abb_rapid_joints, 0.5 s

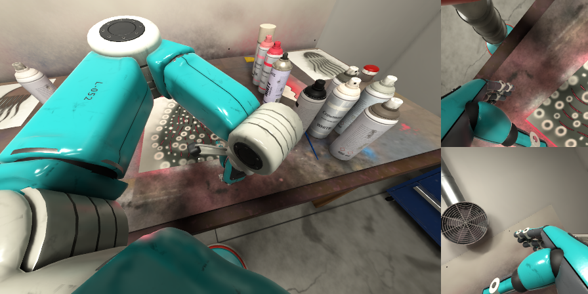R joints 89 12 -42 123 27 -71 129, 309 85 425, 17 99 4, 95 -17 25, 63, tips 10 -8 81, 14 69 82, 3 70 83, -8 70 80, -19 69 68. L joints 107 34 -100 137 91 -100 -28, 246 124 117, 49 68 -55, 41 38 83, 63, tips 10 8 81, 14 -69 82, 3 -70 83, -9 -70 80, -18 -68 68. Torso joints 377. Head 31 52. Camera 103 39 380, 52 31 -79, 51 -86 0
T_ROB_R: MoveAbsJ [88.6,12.2,-42.0,123.2,27.2,-70.9,129.2], vmax, fine, tool0;
T_ROB_R: g_MoveTo 63.4;
T_ROB_R: Set_thumb [9.8,-7.6,81.3];
T_ROB_R: Set_index [13.9,69.4,82.1];
T_ROB_R: Set_middle [2.6,69.8,82.7];
T_ROB_R: Set_ring [-8.3,70.1,80.3];
T_ROB_R: Set_little [-18.6,68.6,67.6];
T_ROB_L: MoveAbsJ [107.0,33.6,-99.7,137.0,90.8,-100.5,-28.2], vmax, fine, tool0;
T_ROB_L: g_MoveTo 63.4;
T_ROB_L: Set_thumb [10.0,7.8,81.3];
T_ROB_L: Set_index [13.5,-68.9,82.2];
T_ROB_L: Set_middle [2.5,-69.5,82.7];
T_ROB_L: Set_ring [-8.6,-69.8,80.0];
T_ROB_L: Set_little [-18.1,-68.2,67.8];
Set_torso [377.5];
Set_head [30.5,52.2];

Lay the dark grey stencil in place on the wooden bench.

Stop;
